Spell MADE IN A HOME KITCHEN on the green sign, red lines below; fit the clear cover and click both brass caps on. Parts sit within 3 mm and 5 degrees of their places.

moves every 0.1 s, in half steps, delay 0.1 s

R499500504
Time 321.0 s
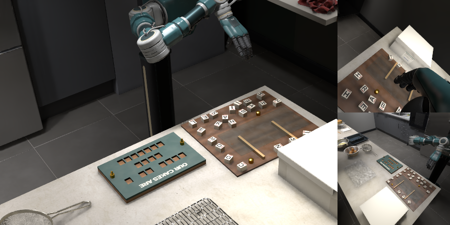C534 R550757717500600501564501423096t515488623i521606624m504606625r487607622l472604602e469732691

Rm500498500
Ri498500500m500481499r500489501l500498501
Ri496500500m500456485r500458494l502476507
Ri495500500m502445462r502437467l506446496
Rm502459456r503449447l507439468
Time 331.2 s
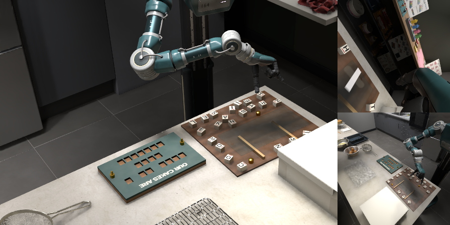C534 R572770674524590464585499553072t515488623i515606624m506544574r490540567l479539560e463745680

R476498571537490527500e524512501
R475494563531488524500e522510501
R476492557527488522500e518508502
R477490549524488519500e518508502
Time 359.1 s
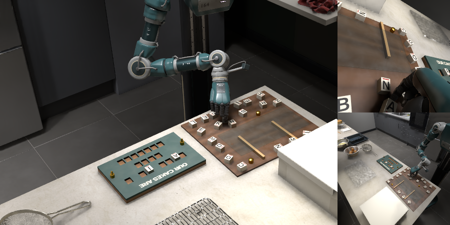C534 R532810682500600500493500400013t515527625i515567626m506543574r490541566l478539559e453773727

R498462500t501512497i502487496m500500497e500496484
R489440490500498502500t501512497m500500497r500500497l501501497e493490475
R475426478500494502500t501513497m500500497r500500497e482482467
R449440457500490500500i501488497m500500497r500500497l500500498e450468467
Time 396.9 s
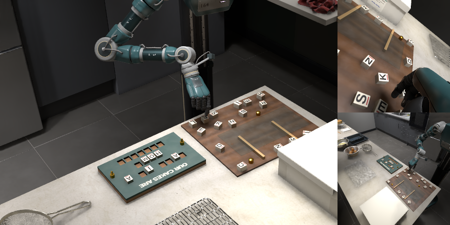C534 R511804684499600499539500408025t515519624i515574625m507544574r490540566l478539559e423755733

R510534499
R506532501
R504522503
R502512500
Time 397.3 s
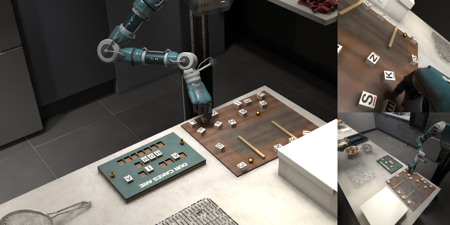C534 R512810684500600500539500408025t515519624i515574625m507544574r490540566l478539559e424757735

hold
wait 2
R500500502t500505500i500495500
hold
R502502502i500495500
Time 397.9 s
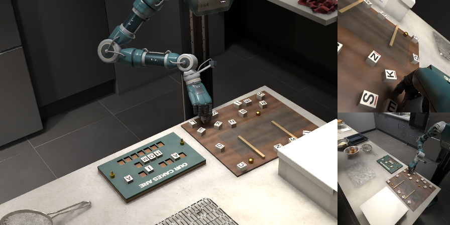C534 R512810684500600500539500408022t515521624i515572626m507544574r490540566l478539559e424757735

R502502502t500503500i500495500
Rt500503500i500495500
R502498502t500503500i500495500
R502496502t500503500i500494500
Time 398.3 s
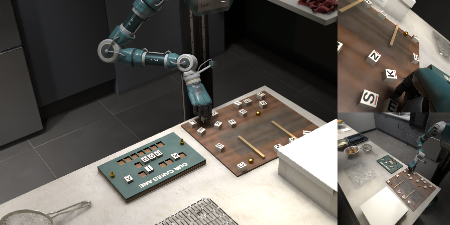C534 R512811684500600500538500408015t515525624i515567626m507544574r490540566l478539559e424757735

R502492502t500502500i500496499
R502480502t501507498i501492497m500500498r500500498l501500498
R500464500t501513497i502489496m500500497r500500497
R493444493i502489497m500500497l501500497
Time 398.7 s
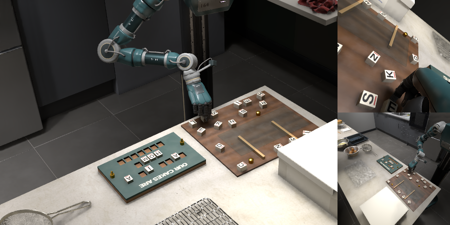C534 R512808684500600500538500408014t515525624i515564625m507544573r490540565l479539558e424757734

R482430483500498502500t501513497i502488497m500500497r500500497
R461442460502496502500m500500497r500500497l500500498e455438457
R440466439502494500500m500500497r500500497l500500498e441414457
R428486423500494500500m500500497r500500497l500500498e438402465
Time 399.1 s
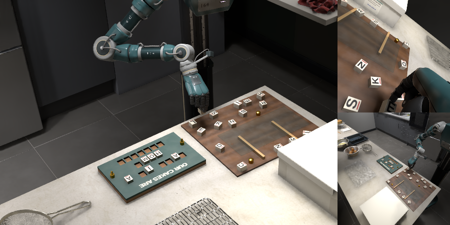C534 R506796678500600500540500408006t515531623i517559624m507544569r490540561l479539556e416746727

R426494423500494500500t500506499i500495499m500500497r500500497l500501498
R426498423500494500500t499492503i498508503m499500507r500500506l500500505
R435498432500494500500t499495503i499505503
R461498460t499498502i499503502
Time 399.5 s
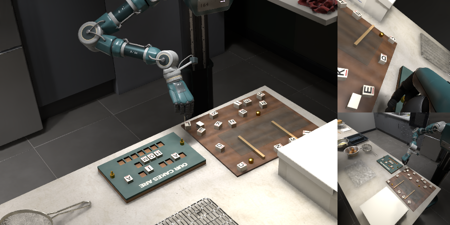C534 R491795662500600501544501410000t515535623i516556624m506543570r491539562l479539557e408729722

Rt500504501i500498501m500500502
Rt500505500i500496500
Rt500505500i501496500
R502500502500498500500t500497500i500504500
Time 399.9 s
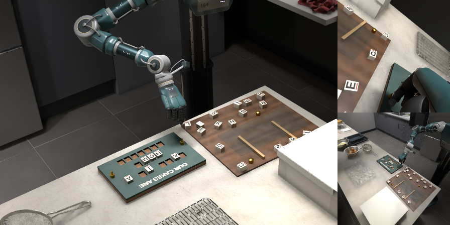C534 R488795659500600500545500411000t515537624i516555626m506543574r490540566l479539560e407727721

R504500501500490500500t500490500i499512500
R508500501500480500500t500484500i499517500
R514502504500466500500t500485500i499516500
R517502506500456500500
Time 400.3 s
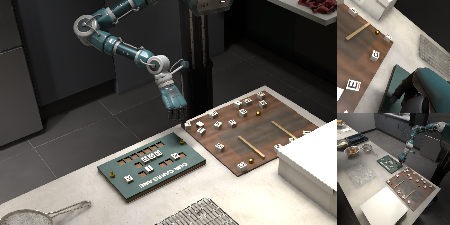C534 R489795659500600501554501416014t515526625i516567625m506543574r490540566l479539560e407725720

R522502505498446500500
R523502505498442500500
R523504505498440500500
R522504505500440500500
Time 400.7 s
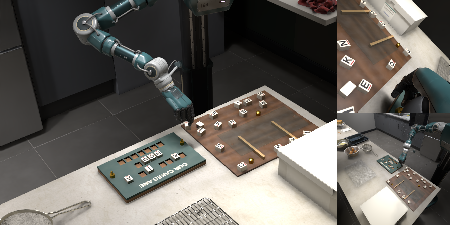C534 R493796659500600500581500442025t515519624i515575625m506543574r490540566l479539560e408723715

R523504505500440500500
R523502505500440500500
R523502507498438500500
R523504507498438500500
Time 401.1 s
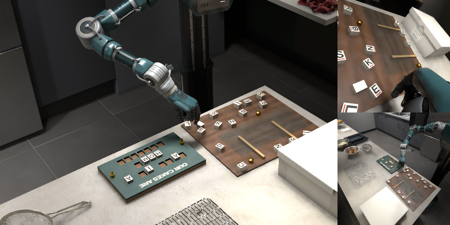C534 R497797660500600500598500480025t515519624i515575625m506543574r490540566l479539560e412727710

R525504508500440500500
R523504505500440500500
R524502503500440500500
R523504505498440502500
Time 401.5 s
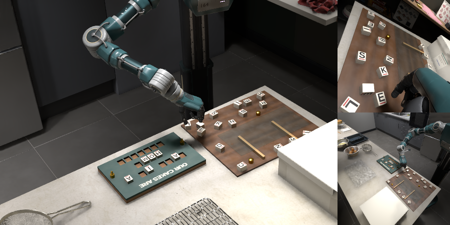C534 R501798661500600500599500517025t515519624i515575625m506543574r490540566l479539560e418733705

R523504505498440502500
R522506505500440502500
R522508505500444500500
R520512505500452500500
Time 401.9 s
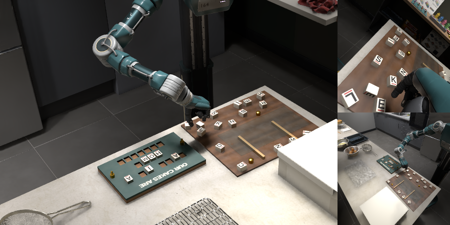C534 R506799661500600500580500561025t515519624i515575625m506543574r490540566l479539560e431739695

R514512504500464502500
R510508503500476502500
hold
R502500502500496500500
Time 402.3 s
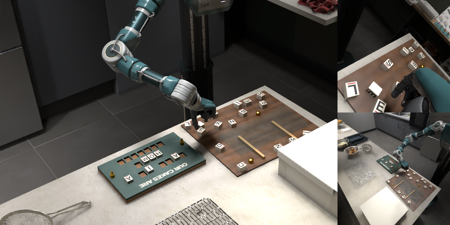C534 R509802661500600500563500577025t515519624i515575625m506543574r490540566l479539560e436741692

R500500502
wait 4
R502500502
hold
hold
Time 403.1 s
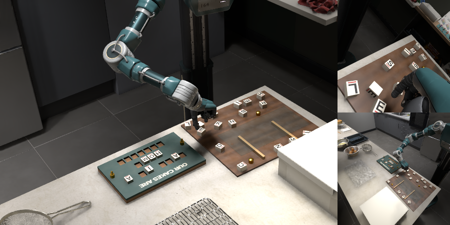C534 R508802661500600500563500578025t515519624i515575625m506543574r490540566l479539560e436741692

R501502504
R501508506
R499516510
R498526512
R498534512
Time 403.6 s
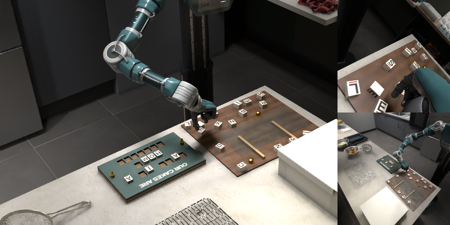C534 R508804662500600500563500578025t515519624i515575625m506543574r490540566l479539560e436742693

R501532508
R501522504
R502510502
hold
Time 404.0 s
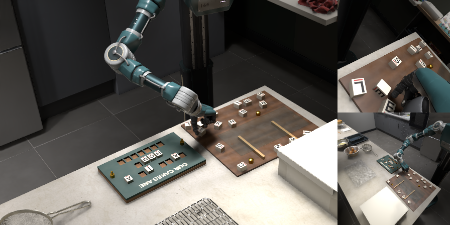C534 R508810663500600500563500578025t515519624i515575625m506543574r490540566l479539560e437744694

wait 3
R502500502t500504500i500497500
R502502502t500507500i500495500
Ri500495500
R500502502t500505500i500495500
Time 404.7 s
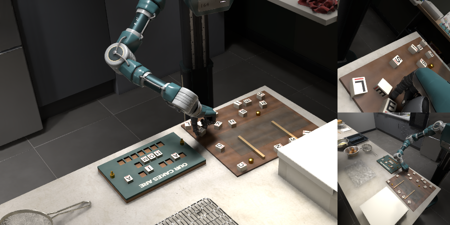C534 R508811663500600500563500578018t515524625i515571626m506543574r490540566l479539560e437744694

R500500502t500504500i500495500
R502498502t500504500i500495500
R502494502t500500499i500499500
R502490502t500505499i500495499m500500499
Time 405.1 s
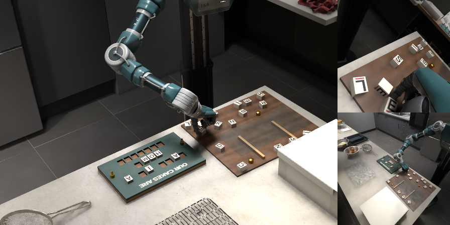C534 R508811663500600500563500578013t515527625i515568626m506543574r490540566l479539560e437744694

R500480502t501510497i501490497m500500497r500500497l500500497
R500466502498502500500t501513497i501487496
R492444497498510500500m500500497r500500497l501500497
R481432489500520500500t501513497i502487497m500500497r500500497l501501498
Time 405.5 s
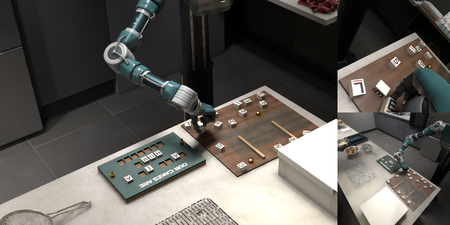C534 R508806663500600499564500577012t515528624i515566625m506543571r491540563l479539557e435742694

R461446472502534500500i502488497m500500497l501501498
R447470462502548500500m500500497r500500497l500500498
R440490455500556500500m500500497r500500497l500500498
R440496455500558500500e451466530
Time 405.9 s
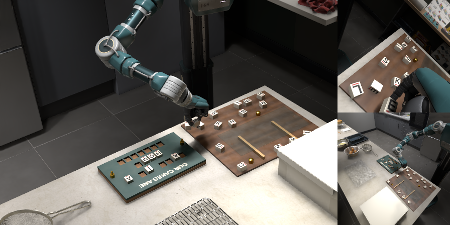C534 R499796657500600500582500557011t515528624i515566625m506544568r491540560l479540554e425736698

R442498456500558500500m500500497r499501498l500501498
R442498456500558500500
R441500457498556500500
R440498455498556500500m500501498r500501499l500501498
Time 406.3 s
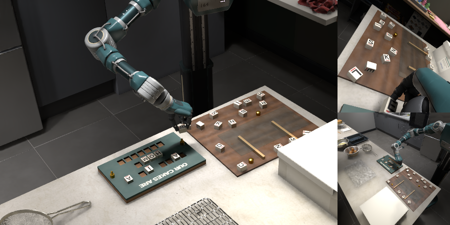C534 R487796647500600500598500520011t515528624i515566625m506544565r490540558l479541552e417730704

R440498455498556500500
R440498455500558500500
R439500457500558500500r500501499
R440498455498556500500
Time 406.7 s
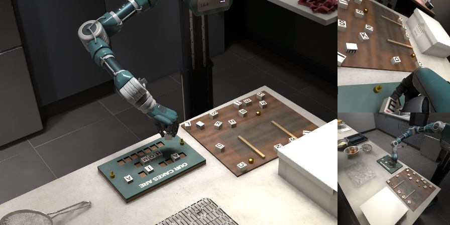C534 R475796639500600500599500485012t515528624i515566625m506545563r490541557l478542551e413726707

R442498456498556500500
R442498456500558500500
R442498456500558500500
R441502457498556500500
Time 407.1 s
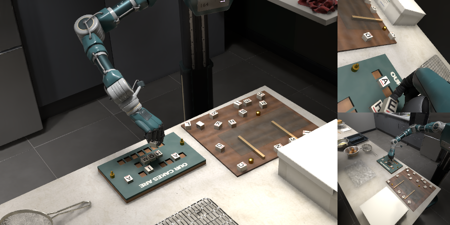C534 R461796628500600500582500443012t515528624i515566625m506545563r490542556l478542551e409721710

R445510460498552500500
R454518467500544500500
R471526478500530500500
R487528490500514502500
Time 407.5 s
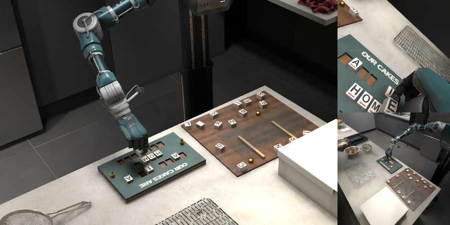C534 R450799620501600500558500418012t515528624i515566625m506545563r490542556l478542551e410721710

R498518500
R502504502498502502500
hold
hold
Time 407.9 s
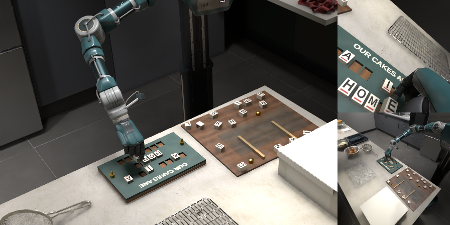C534 R449802619500600500555500416012t515528624i515566625m506545563r490542556l478542551e410723710

R502504502
R500508502
R502512502
R501512504
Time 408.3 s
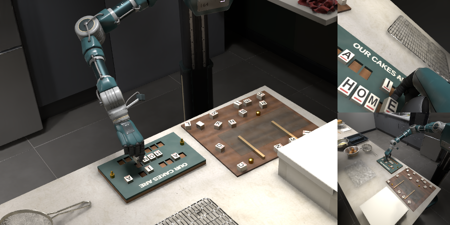C534 R449803619500600499554500416012t515528624i515566625m506545563r490542556l478542551e410723710

R503514505e505506495
R501514504
R502512502
R502512502
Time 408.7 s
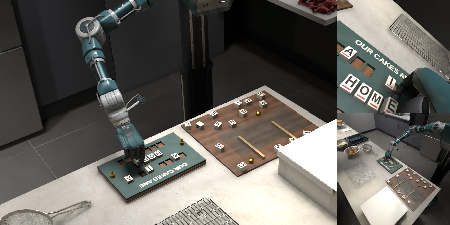C534 R449807619500600500554500416012t515528624i515566625m506545563r490542556l478542551e411725709

R504512503
R502510502
hold
hold
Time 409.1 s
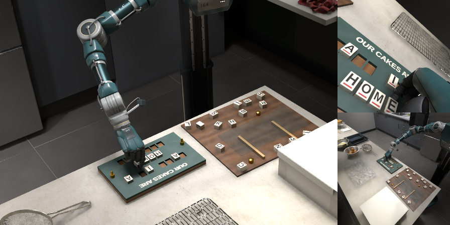C534 R449809619500600499554500416012t515529624i515566625m506545563r490542556l478542551e412726709

hold
Rt500506499i501493499
Rt499500500i500499500
R503498505t500499500i500501500
Rt500498500i500502500
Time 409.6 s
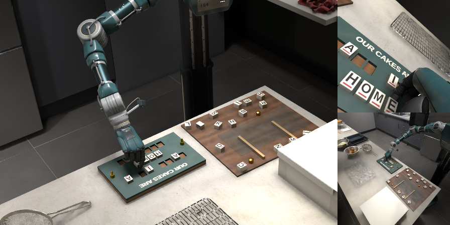C534 R449809619500600500554500416013t515528624i515567626m506545563r490542556l478542551e412726709

R501496504t500498500i500502500
R502494502t500497500i500502500
Rt500492500i500506500m500499504r500499504l500499503
R502492502t500493500i500505500m500498507
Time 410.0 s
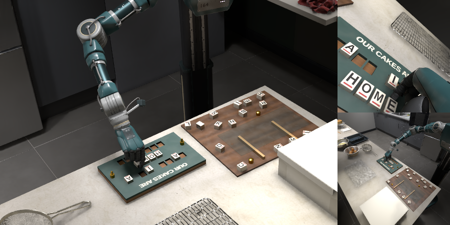C534 R449809619500600500554500416016t515526624i515570626m506545563r490542556l478542551e412726709

R501484504m500498507r500497504l501498506
R505470507m500500506r500499505l500499503
R516448516500498498500m500501505
R530434528503496494500r500501503l500500502
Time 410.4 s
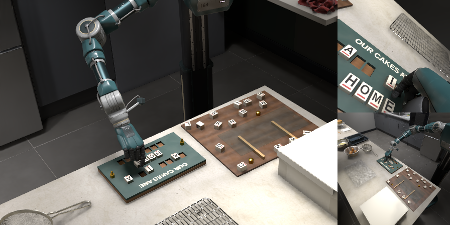C534 R449805619500600500554500416025t515519624i515575626m506543571r490539562l478540556e410722710

R552446550507496491500r500500502
R573472571510496489500r500500502
R583492582510494487500l500500502
R585496583510494485500
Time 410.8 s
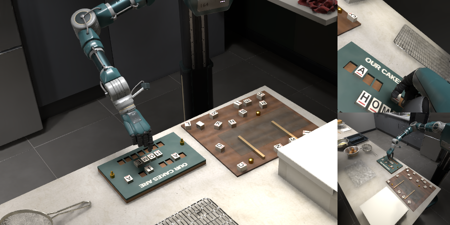C534 R461796630506600504557500418025t515519624i515575626m506543574r490540565l478540558e406715713

R586500581510494485500
R586500581510494485500l501499501
R585500583512492486500
R585500583512492486500
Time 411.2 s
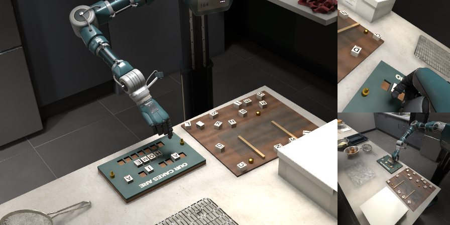C534 R478796646515598511560499420025t515519624i515575626m506543574r490540566l479539560e405714715

R588500581512494488500
R586502581510494487500
R580506576510494487500
R569512568510494489500
